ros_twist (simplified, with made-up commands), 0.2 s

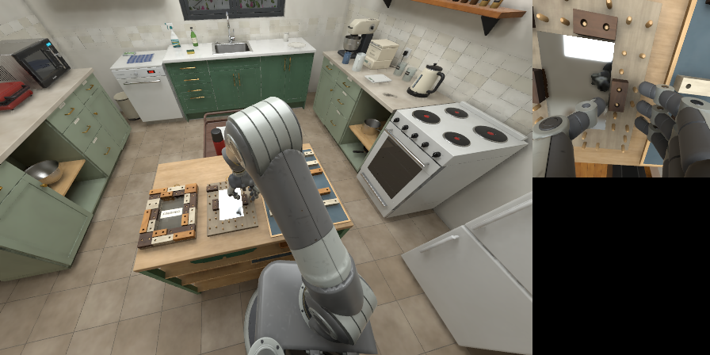R 500 287 72, 1 -3 -100, 33 -94 3, 46, tips 0 -36 176, 30 33 178, 0 34 178, -30 34 178. Base. Camera 16 160 814, 63 3 -78, 4 -100 0

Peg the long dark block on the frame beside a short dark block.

twist: {linear: {x: 0.003, y: -0.071, z: 0.035}, angular: {x: 0.00, y: -0.01, z: 0.71}}
gripper: {position: 0.050}
thumb: {thumb_x: 0.000, thumb_y: 0.000, thumb_z: 0.000}
index: {index_x: 0.000, index_y: 0.000, index_z: 0.000}
middle: {middle_x: 0.000, middle_y: 0.000, middle_z: 0.000}
ring: {ring_x: 0.000, ring_y: 0.000, ring_z: 0.000}
cmd_vel: {linear: {x: 0.000, y: 0.000}, angular: {z: 0.00}}
